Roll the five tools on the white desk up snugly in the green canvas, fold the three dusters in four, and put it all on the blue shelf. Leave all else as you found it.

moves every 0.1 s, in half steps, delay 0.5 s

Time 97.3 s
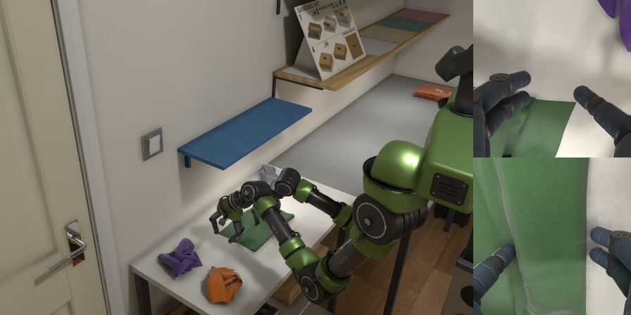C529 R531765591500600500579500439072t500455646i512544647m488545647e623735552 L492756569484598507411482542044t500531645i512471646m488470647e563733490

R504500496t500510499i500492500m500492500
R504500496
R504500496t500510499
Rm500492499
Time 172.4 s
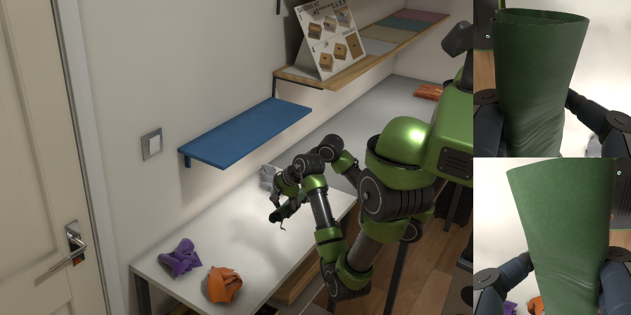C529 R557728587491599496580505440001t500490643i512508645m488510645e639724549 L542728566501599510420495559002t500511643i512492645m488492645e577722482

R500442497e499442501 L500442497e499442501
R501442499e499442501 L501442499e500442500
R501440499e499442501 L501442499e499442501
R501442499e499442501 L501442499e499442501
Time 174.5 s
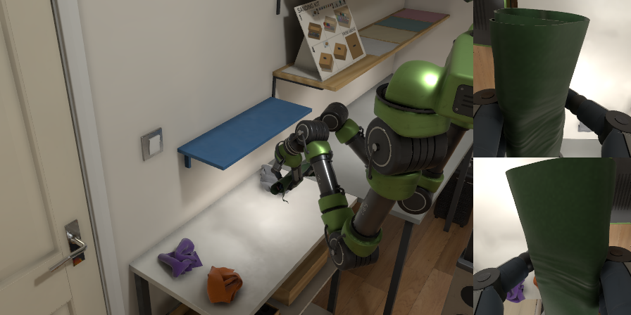C529 R557701587490599496580505440001t500490643i512508645m488510645e638698549 L541701566501599510420494559002t500510643i512492645m488492645e577695483

R466416511503500503500 L464416512
R460420514503500503500 L460420516503500503500
R454424519503500503500 L454424519
R450428523503500503500 L450430523501500504500
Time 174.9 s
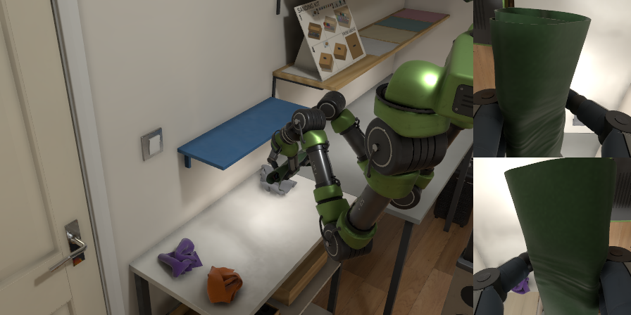C529 R553690588490599497580506440001t500490643i512508645m488510645e628695553 L537690568500599511420493559002t500510643i512492645m488492645e573692491

R446434527503500503500 L446436527501498504500
R442440532503500506500 L442442532503498506500
R439448534 L440450536
R434458539t500506498 L436458540503500503500t500494498
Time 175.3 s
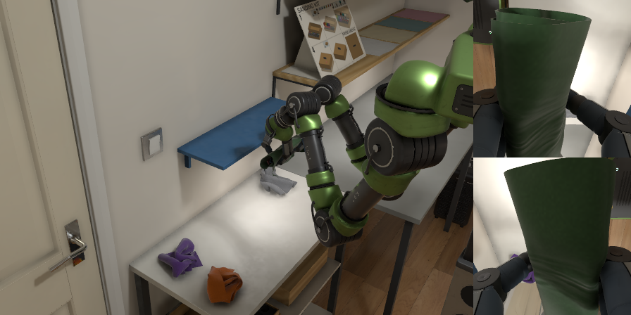C529 R547678590488599498579509440001t500490643i512508645m488509645e617689558 L531678570499599512420492559002t500510643i512492645m488492645e567687500

R433468543503500503500 L433468543503500503500
R431478547503500503500 L430478546
R430486548 L430486548503500503500t500494498
R430492551503500503500 L430492551m500504499
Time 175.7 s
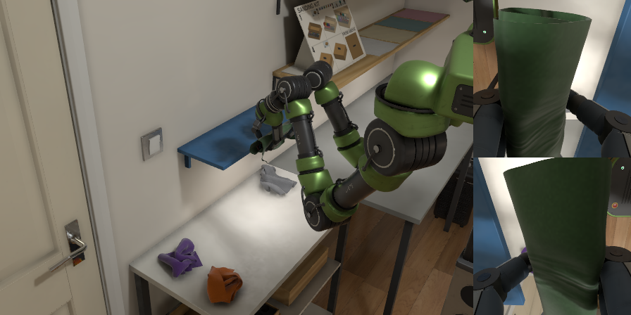C529 R538668595487599500579511440001t500491643i512508645m488510645e606682563 L523668575497599513420489559001t500510643i512492645m488492645e561680508

R428496553 L428498553503500503500
R430500554 L428502553i500505499
R431504553 L431504553
R436506548 L434506550
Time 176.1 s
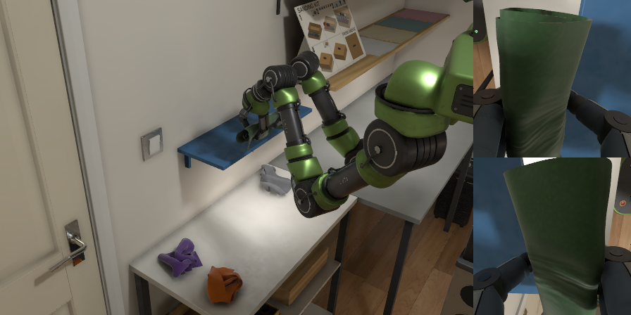C529 R527664602485599501579512440000t500491643i512508645m488509645e599675567 L512664582495599514420488559000t500510643i512492645m488492645e555674513

R441506546 L438506546t500493497i500506498
R446506542 L446508542
R457504533 L458504532
L474502519
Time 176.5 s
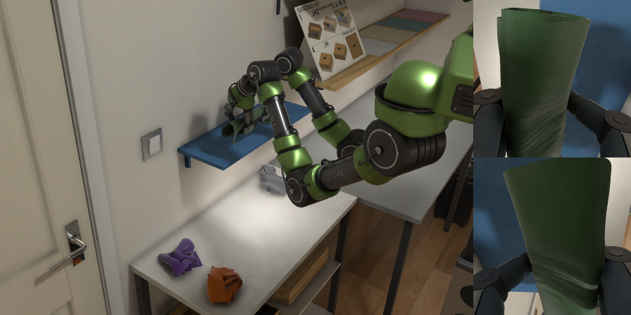C529 R515663610485599501579513440000t500491643i512508645m488509645e594669571 L500664590495599515420487559000t500510644i512492645m488493645e550668517

R489500508
hold
hold
hold
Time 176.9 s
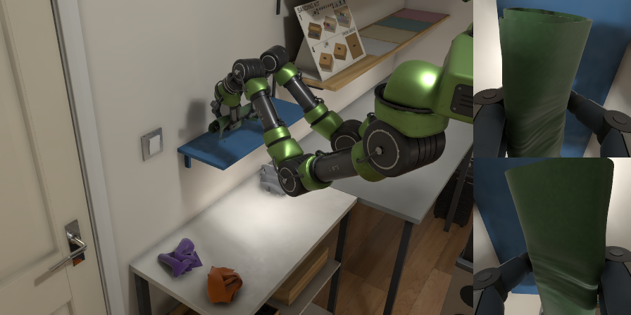C529 R506665618485599501579513440000t500491643i512508645m488509645e590663575 L491665598495599515420487559000t500509644i512493645m488493645e545662520

hold
hold
hold
hold
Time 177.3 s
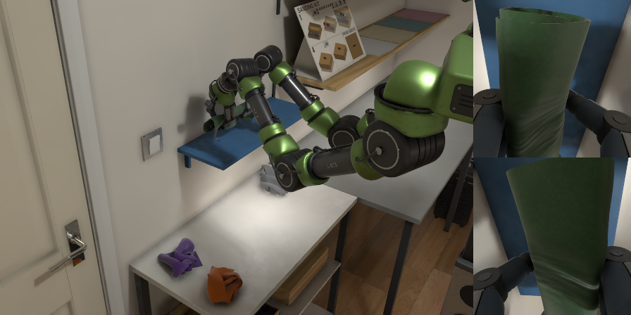C529 R503665620484599502579513440000t500491643i512508645m488509645e589662575 L488665600494599515420486558000t500509644i512493645m488493645e544661520

hold
hold
hold
hold
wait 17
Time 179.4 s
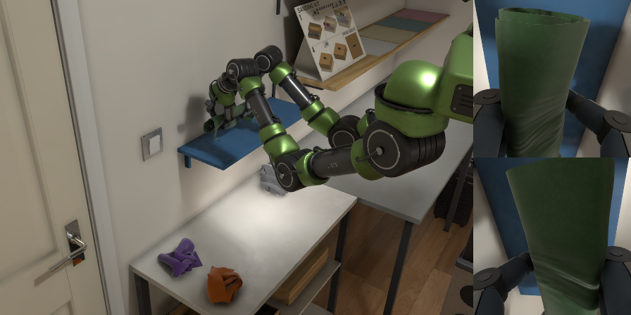C529 R503665620484599502579514440000t500491643i512508645m488509645e589662575 L488665600494599515420486558000t500509643i512493645m488493645e544661520

hold
hold
hold
hold
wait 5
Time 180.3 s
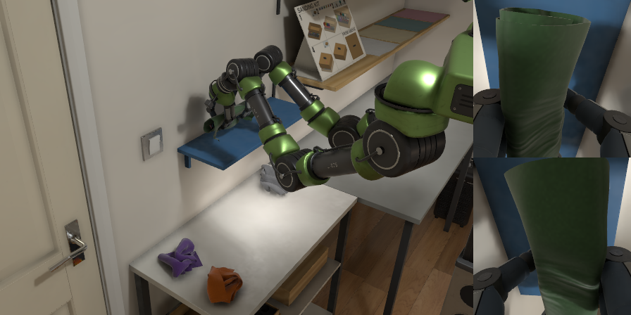C529 R503665620484599502579514440000t500491643i512508645m488509645e589662575 L488665600494599515420486558000t500509643i512493645m488493645e544661520

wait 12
R501504499 L501506499
R501512499 L501512499
R501520499 L501522499
R501524499 L501526499
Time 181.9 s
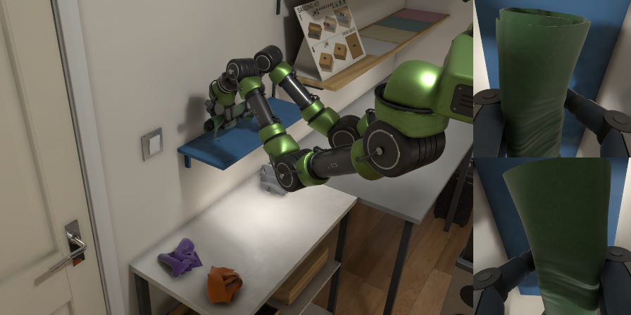C529 R503665620484599502579514440000t500491643i512508645m488509645e589662575 L488665600494599515420486558000t500509643i512493645m488493645e544661520

R501528499 L501528499
R503530497 L503530497
R507530496 L506530494
R510528493 L510530493
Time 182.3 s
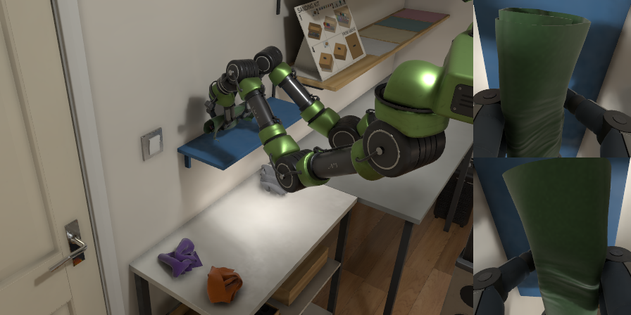C529 R503667620484599502579514440000t500491643i512508645m488509645e590662575 L488667600494599515420486558000t500509643i512493645m488493645e545662520

R513526490 L513526490499500499500
R519524488499500499500 L516524488
R520522486 L519522485
R523520483 L523520483499500499500
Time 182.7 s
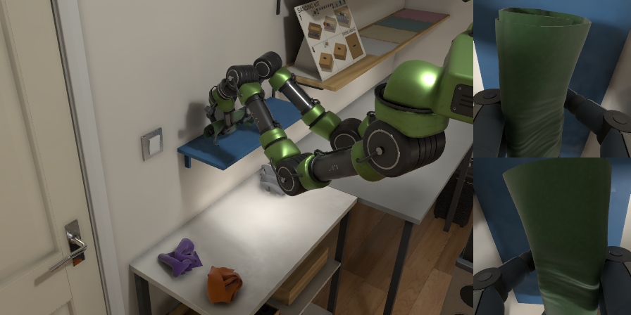C529 R503672620484599502579513440000t500491643i512508645m488509645e591665574 L488672600494599515420486558000t500509643i512493645m488493645e546664518

R524520482497500497500 L524520482497500497500
R526516481 L526518481
R526514481497500497500 L526514481499500496500
R526514481496500496500 L527514479497500494500
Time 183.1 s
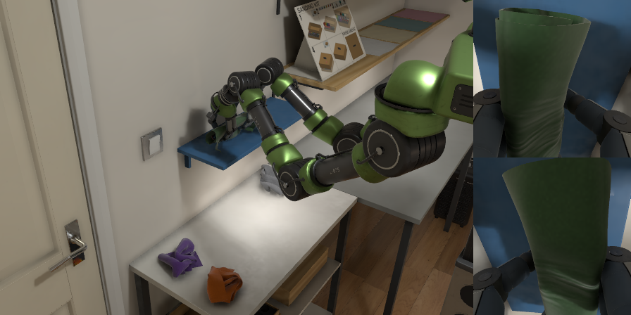C529 R505676618485599501579513440000t500491643i512508645m488509645e594668573 L490676598495599515420487558000t500509643i512493645m488493645e547667517

R527510479 L527512479497500494500
R527510479496498496500m500495499 L527510479496502496500
R527508479496498496500 L527510479496502496500
R526506481494498494500 L526506481494502494500
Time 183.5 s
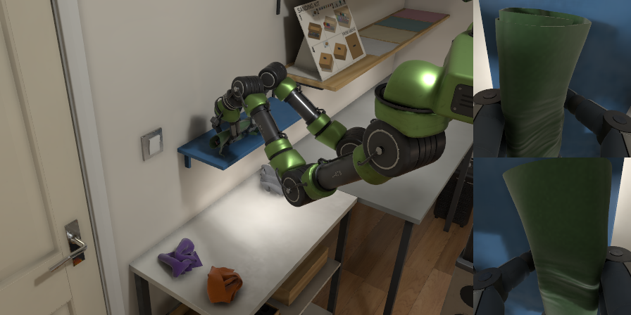C529 R509679616486599500579511440000t500492643i512508645m488509645e596671571 L494679596496599514420489559000t500509643i512493645m488493645e550670514

R524506482t500506498i500495499 L522504482m500504499
R521504485497500494500 L519504485496500496500
L514502489
Ri500494498m500495498
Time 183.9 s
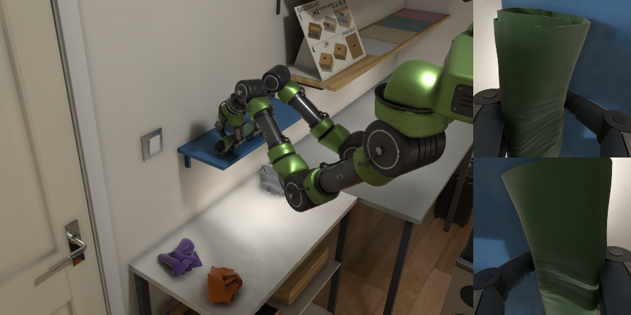C529 R513681613488599498580509440000t500492643i512507645m488509645e599674570 L498681593499599512420492559000t500509643i512493645m488493645e551673513

R504498496500500500500t500507497 Lm500504498
hold
hold
hold
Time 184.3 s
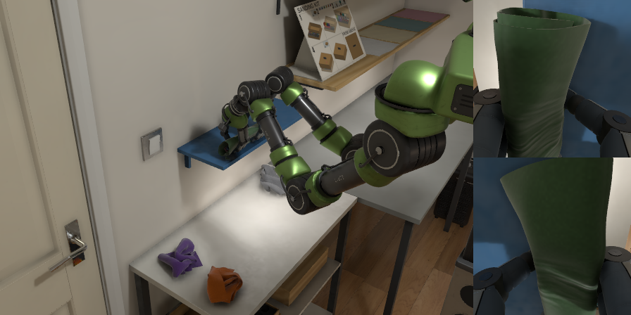C529 R516682611491600496580505440000t500492644i512507645m488508645e600675569 L501682591501599510420495560000t500509643i512493645m488493645e552674512

hold
hold
hold
L501498496
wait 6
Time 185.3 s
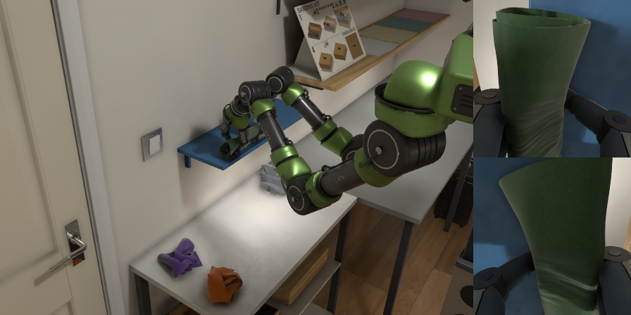C529 R516682610491600496580505440000t500492644i512507645m488508645e600675569 L501682590501600510420495560000t500509643i512493645m488493645e552674512

R500498500t500506498i500495498 L500498500
R497498503m500496498 L499498501t500494498
R496500504499500499500t500503499i500498499m500498499 L496500501t500496499i500503499m500501500
R496500504t500497500i500503500m500503500 L494500503500500497500t500502501i500497500m500496501
R496500504t500493501i500507501m500505501 L494500503t500506502i500493501m500493502
R494500503499500499500t500492502i500508501m500506501 L494500503t500507502i500492501m500492501
R494498503t500491502i500508501m500507501 L494500503499500499500t500509501i500492501m500492501
R494498503t500492501m500507500 L494498503t500507500
R496498504t500492500i500505500m500507500 L494498503t500508500i500495500m500495500
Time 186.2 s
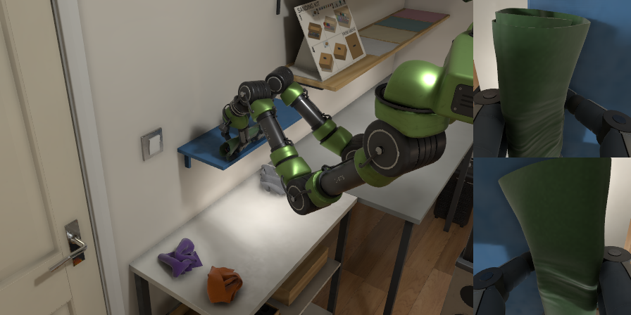C529 R516682611491600496580505440000t500492644i512507645m488509645e599675570 L501682591501600510420495559000t500509644i512493645m488493645e552674512

R496500504499500499500t500493500i500504500m500506500 L493498504i500494500m500496500
R494500506t500498500i500505500 L493498504499500499500t500504500i500493500m500496500
R493500504t500499500i500507500m500503500 L493498504t500502500i500492500m500495500
R493500504i500507501 L494500503i500496500
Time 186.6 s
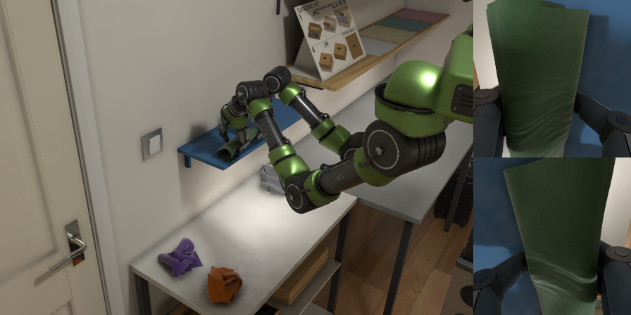C529 R515683612492600495580503440016t500482646i512515646m488516647e598673570 L499683591503600509420497559016t500517646i512485646m488485647e551673513

R494500503t500498500i500508501m500503500 L496500504t500502500i500497500m500496500
R494500503499500499500m500502500 L496500504t500502500m500497500
R494500503t500496500i500508500m500503500 L494500506t500504500i500497500m500496500
R494500503 L493500504i500497500
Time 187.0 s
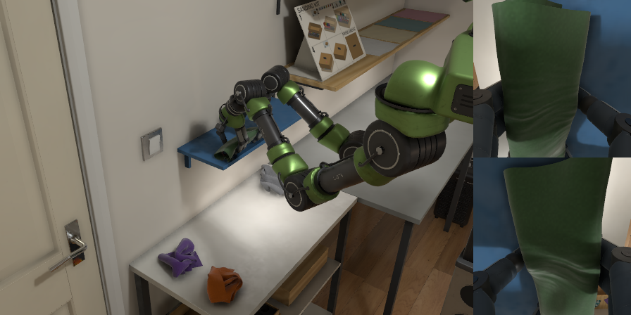C529 R513683613493600495580503440028t500476646i512520646m488522647e597672571 L498683592503600509420497559028t500524646i512479646m488480647e550671514

R496500504t500496500i500508500m500503500 L493500504t500504500i500496500m500496500
R496498504i500507501m500503500 L494500503t500503500i500496501
R496498504t500496500i500507501m500504500 L494500503t500504500i500495501m500496500
R494500503i500507501 L494500503
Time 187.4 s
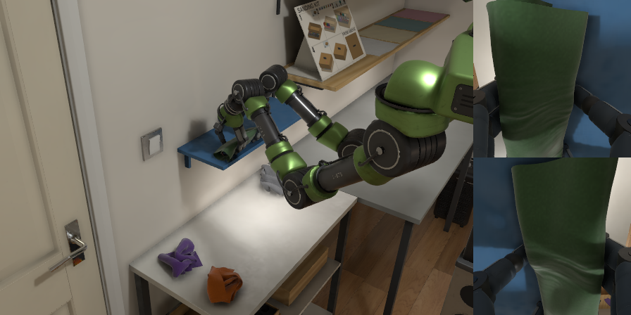C529 R512683614493600494580502440034t500474646i512526646m488525647e596671572 L497683593504600508420498560034t500526646i512474646m488475647e549670514

R494500503t500496500i500507500m500504500 L496500504t500504500i500495500m500496500
R494500503t500496500i500506500m500504500 L496500504t500504500i500495500m500497500
R494500503m500503500 L496500504t500503500
Ri500503500 Li500497500
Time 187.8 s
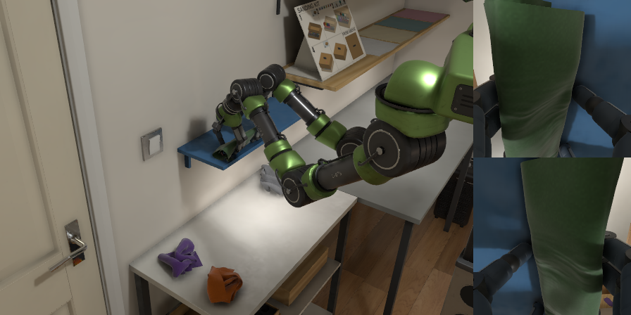C529 R511683614494600494580501440043t500470646i512532646m488529647e596670572 L496683594504600508420498559043t500530646i512469647m488471647e549669515

Ri500501501 L500500500m500499500
Ri500499501 Li500500499
Ri500498501 Li500501500
Ri500497500
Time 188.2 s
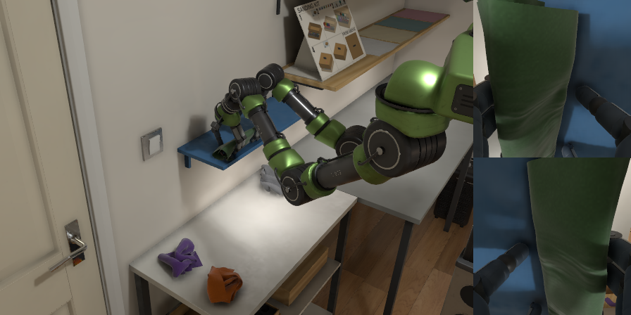C529 R510683615494600494580501440052t500466646i512537646m488533647e595669573 L495683595504600508420498559051t500534646i512465647m488467647e548668515

Ri500496500 Li500502501
Rt500498500i500498500m500502500 Lt500502500i500500501m500498500
R499500501i500497500 L499500501
R497500503t500496500i500499500m500504500 L496500501499500499500t500504500i500498500m500496500
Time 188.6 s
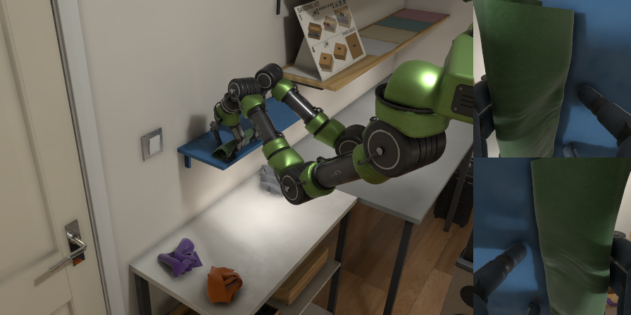C529 R510683615494600494580501440055t500465646i512539647m488534647e595669573 L495683595504600508420498560054t500535646i512463646m488466647e548668515

R496500504 L494500503i500498500
R496500504500500500500t500496500i500501500m500504500 L494500503t500504500i500496500m500496500
R494500503i500502500 L494500503t500503500m500497500
R494498503t500496500i500503500m500504500 L497498503t500504500i500496500m500496500
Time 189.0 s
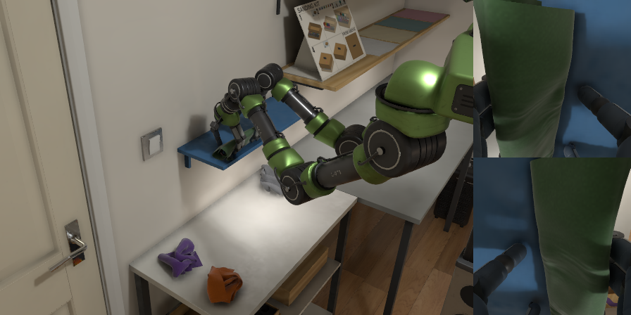C529 R510683615494600494580501440055t500464646i512538647m488535647e595669573 L495683595504600508420498560054t500536646i512464647m488465647e548668516

R496498501i500503500 L497498503501500499500i500496500
R496498501t500496500i500504500m500504500 L497498503t500504500i500495499m500496500
R497498503500500500500t500496500i500504500m500503500 L496498501t500504500i500495499m500496500
R497498503t500496500i500506500m500504500 L496498501t500504500i500495500m500496500
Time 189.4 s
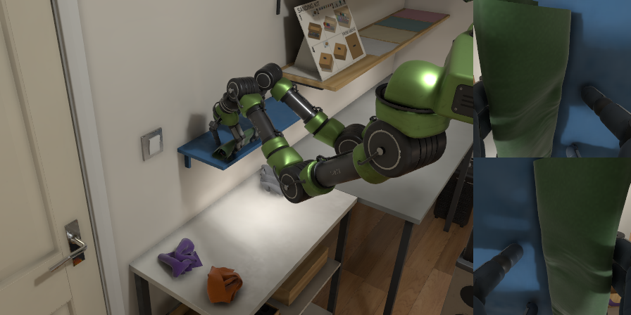C529 R509683616494600494580501440061t500460646i512539647m488539647e594668573 L494683595504600507420499560062t500539646i512460647m488462647e547667516

R497498503t500496500i500506500m500504500 L494498503499500499500t500504500i500498500m500496500
R496498501499500499500t500496500m500505500 Lt500504500i500498501m500496500
R494498503i500502500 L494498503i500499500m500496500
R494498503t500496500i500502500m500504500 L496498501t500504500i500497500m500496500
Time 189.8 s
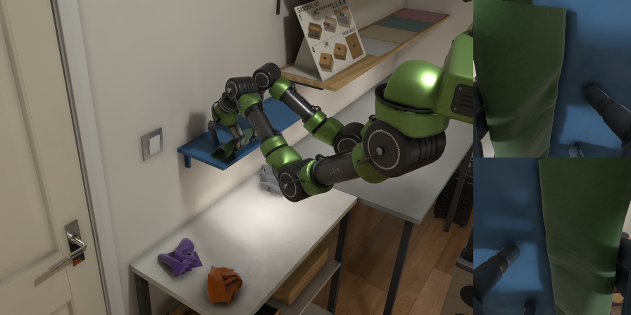C529 R508683617494600494580501440069t500457646i512543647m488542647e593667574 L493683596505600508420500560070t500543646i512456646m488458647e546666517

R496498504m500503500 L496498501
R497498503t500495500i500504500m500504500 L497498503t500505500i500496500m500496500
R497498503 L497498503
R496498501t500495500i500505500m500505500 L497498503t500504500i500496500m500496500
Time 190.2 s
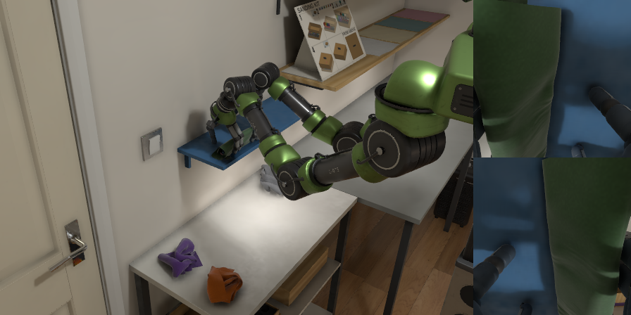C529 R507683617495600493580500440079t500452646i512549647m488547647e592666574 L492683597506600507420500560078t500548646i512452647m488453647e546665517

R496498501i500503500 L496498501t500503500i500497500m500496500
R496498501t500496500i500504500m500505500 L494498503t500504500i500496500m500495500
R497498503 L494498503
R497498503t500496500i500504500m500504500 L496498504500502500500t500505500i500495500m500496500
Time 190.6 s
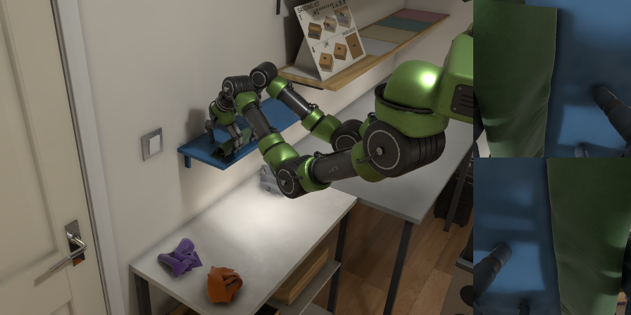C529 R506683618495600493580499440086t500448646i512551647m488551647e592665575 L491683598506600507420501560086t500552646i512449647m488449647e545664518

R497498503 L497498503
R496498501 L497500503
hold
hold
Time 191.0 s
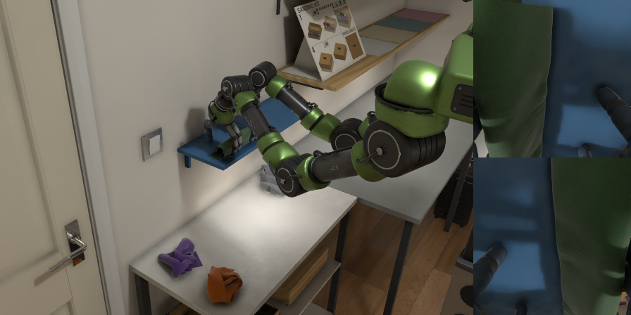C529 R505683619495600493580500440095t500444646i512555647m488556647e591664575 L490683598506600507420501560094t500556646i512445647m488445647e545663518

R501500499
hold
hold
hold
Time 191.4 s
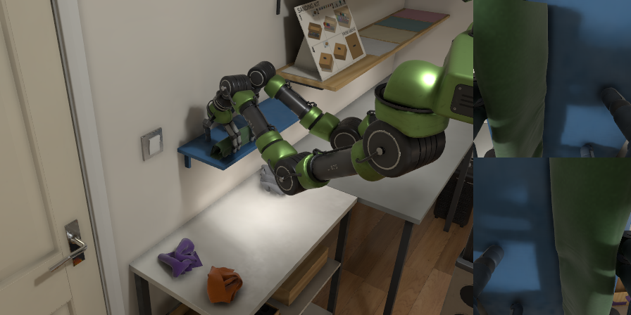C529 R504683619495600493580499440101t500440646i512558647m488558647e591663576 L489683599506600507420501560102t500560646i512441647m488442647e544662519

hold
R506488494497498494500 L506488494496500496500
R509478492494498491500 L510478490494500491500
R510466490 L511466489
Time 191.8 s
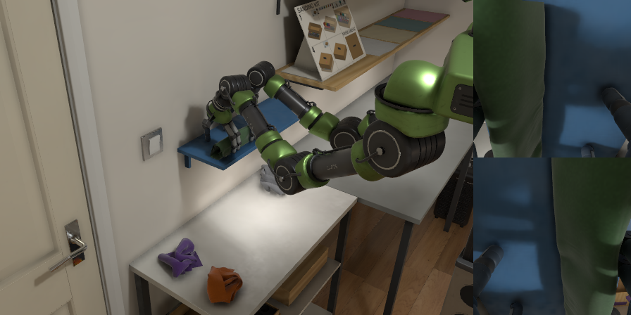C529 R504683620495600493580500440101t500440646i512558647m488559647e591663576 L489683599506600507420501560102t500560646i512441647m488442647e544662519

R510458490 L510458490
R509450492 L509450492
R509446492 L509446492
R509444492501500501500 L507442493500500503500
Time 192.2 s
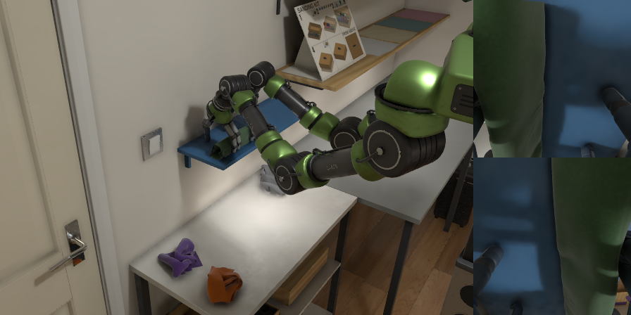C529 R505682619496600492580498440101t500440646i512558647m488559647e590662576 L489682599507600506420502560102t500560646i512441647m488442647e543661519

R507442493503500503500 L507442493501500504500
R506442494503500506500 L506444494503500506500
R506446494503500506500 L506448494506500506500
R506452494503500506500 L506454494
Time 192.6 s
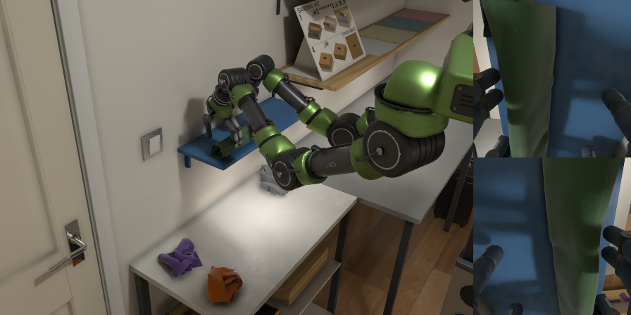C529 R506676618499600491580495441101t500440646i512558647m488559647e588660577 L491676598510599504420505560102t500560646i512441647m488442647e542659521

R506460494 L506460494504500504500
R504472496503500503500 L504472496
hold
hold
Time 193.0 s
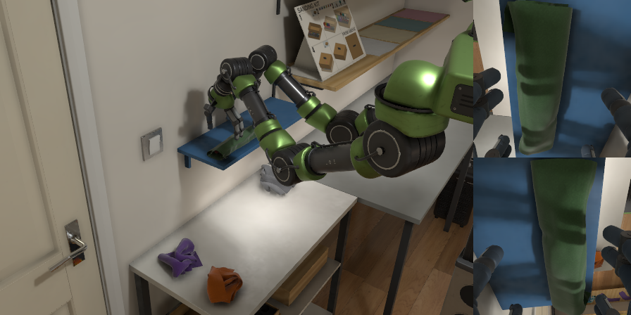C529 R507668617497600492581497441101t500440646i512558647m488559647e587658577 L491668597508600505420503560102t500560646i512441647m488442647e542657522

hold
hold
R517500509501504499500t500499500m500501500 L495500480499498501500
R531502520501506499500t500502500i500498500m500498500 L485502462499496501500t500496500i500503500m500502500
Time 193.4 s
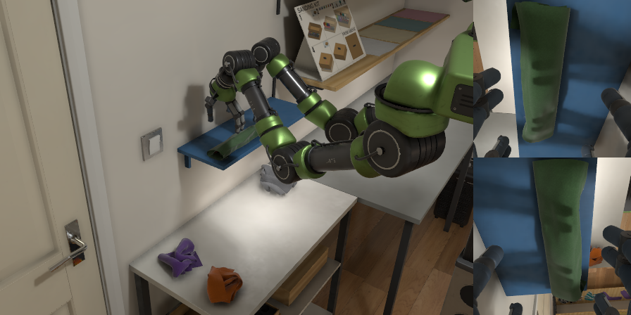C529 R507662617495600493581500441101t500440646i512558647m488559647e586657577 L492662597505600507420500560102t500560646i512441647m488442647e542656523

R548504532503510497500t500501500i500499500m500499500 L477504442496494501500t500498500i500501500m500501500
R556504538503514497500t500502500i500498500m500498500 L470504432496492501500t500497500i500503500m500502500
R562504543504516496500 L469506425496492501500t500499500i500501500
R566506548504516496500t500502500i500498500m500498500 L465506417494490503500t500497500i500503500m500502500
R568506551504516496500 L465506415496490504500t500499500i500501500
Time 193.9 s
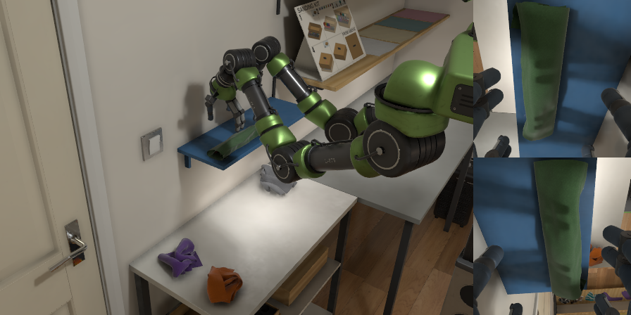C529 R508662618495600494580500440101t500440646i512558647m488559647e587657578 L491662596505600507420500560102t500560646i512441647m488442647e542657522

R571508551504516496500i500498500 L463506413496490504500t500497500i500503500m500502500
R571506551504516496500t500506500i500495500m500496500 L463506413496490504500t500499500i500501500
R570504549504516496500t500500499i500499500m500500499 L463506413494490503500t500497500i500503500m500502500
R569506548504516496500t500504500i500497500m500497500 L466506416494490503500t500499500i500501500
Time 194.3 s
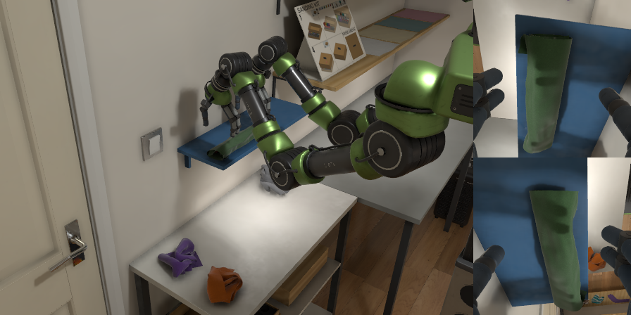C529 R516662624496600496576500435098t500442646i512557647m488557647e591660580 L487663585504600505418500557097t500557646i512443647m488443647e540661517

R563506545504516496500t500500499i500500499 L467506420494492503500t500497500i500503500
R556504541503514497500t500504500i500497500m500497500 L470506429496494501500t500500499i500501500m500501500
R548504532503512497500t500499500i500501500m500499500 L476504440496494501500t500501500
R534502523t500499500i500501500 L482504459t500501500
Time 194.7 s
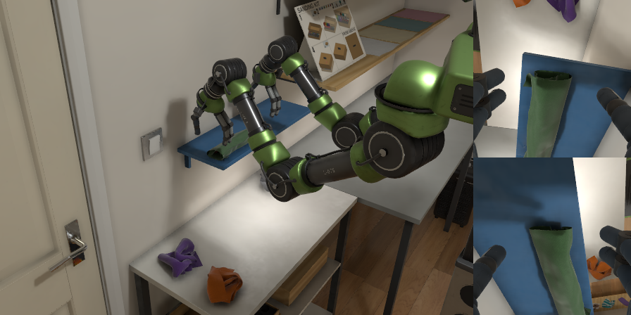C529 R526664632498600498570500428092t500445646i512554647m488555647e596663583 L481664572502600503415500552093t500555646i512445647m488445647e537665511

L492500477
hold
hold
hold
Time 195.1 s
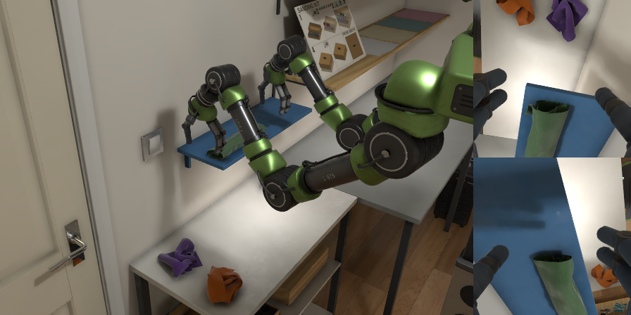C529 R536665640499600500564500423088t500447645i512552646m488553647e600665586 L476665560501600501412500548090t500553645i512447647m488446647e535668506

R503498497
R506498494t500501500i500499500 L503500494t500499500i500501500m500502500
R524502476500502500500 L512506475500496500500t500496500i500503500
R546506455500504500500 L522516451500490500500t500497500m500502500
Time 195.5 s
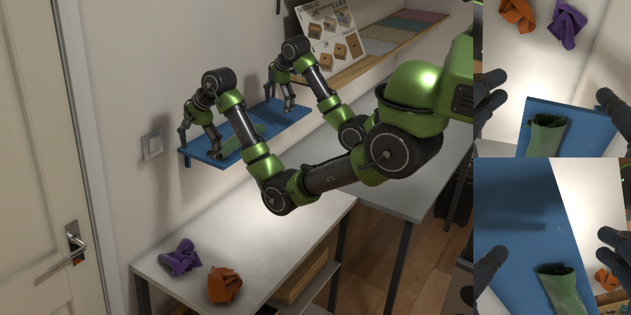C529 R539665642500600501562500421090t500446645i512553646m488553647e600666586 L474665557500600500412500547091t500554646i512447647m488446647e535669505

R565510435500506500500t500501500i500499500m500499500 L532524427500484500500
R576512423500508500500m500499500 L538530413500478500500t500494500i500505500m500505500
R581516416500510500500t500504500i500496500m500497500 L541536404500474500500t500496500i500504500m500504500
R581522416499510499500t500502500i500498500 L541544404500472500500t500495500i500505500m500504500
R575530422499510499500t500504500i500496500m500497500 L538554407500470500500m500504500
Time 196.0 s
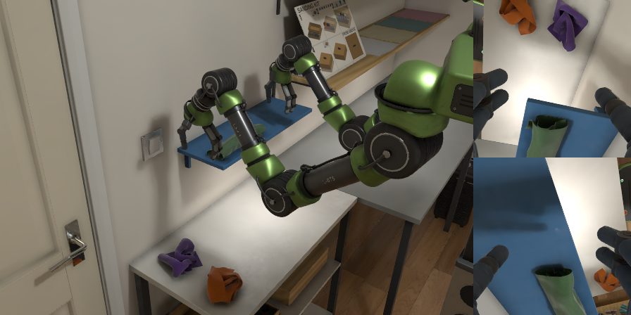C529 R541665640500600501561500421089t500446645i512553646m488553647e602668585 L475666554500600500411500545086t500552646i512449647m488448647e536670503

R566538430499510499500t500501500i500499500 L535564413500468500500t500497500m500502500
R553548440499510499500 L532576421499462499500t500497500i500503500m500502500
R543554450499510499500t500501500i500499500 L529586427499460499500i500502500
R533562457499510499500m500499500 L525596434499458499500t500494500i500505500m500505500
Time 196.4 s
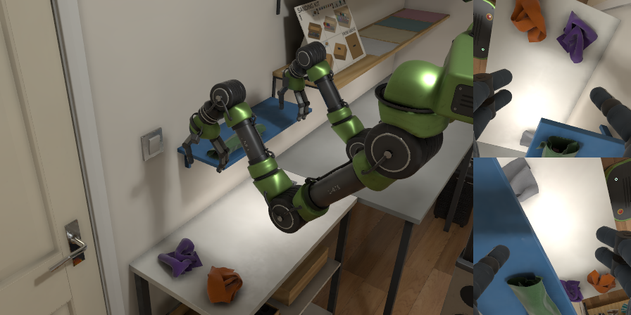C529 R553668628500600501557501418085t500449645i512550646m488551647e608677578 L481672540500600500406500534078t500547646i512453646m488452647e541679495

R527566462500510500500 L524602438500458500500t500496500i500505500
R523570466500510500500t500504500i500496500m500497500 L521606441500458500500m500505500
R519572468500510500500t500502500i500498500 L519608442499456501500t500497500i500505500m500505500
R517574469500510500500t500504500i500497500m500497500 L521610444499456501500i500503500m500505500
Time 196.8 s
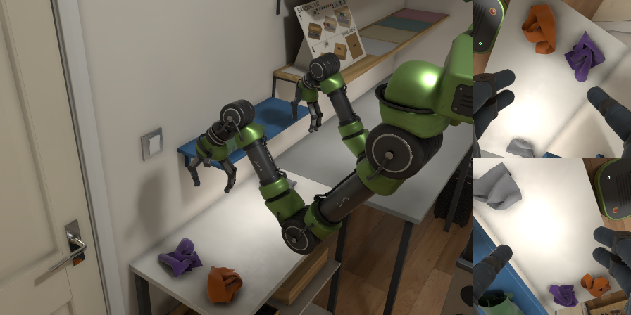C529 R562675618500600501553500415082t500450645i512549646m488549647e616685570 L486683528500600500401500516072t500544646i512456646m488454647e550688485

R515576469500510500500t500501500 L519610445499456501500m500501500
R515578469500510500500 L521612447500458500500t500494499i500504499m500504499
R515578469500510500500t500501500 L521612449500460500500t500495500i500505500m500505500
R512580469500510500500i500499500m500498500 L522614454500462500500i500505500
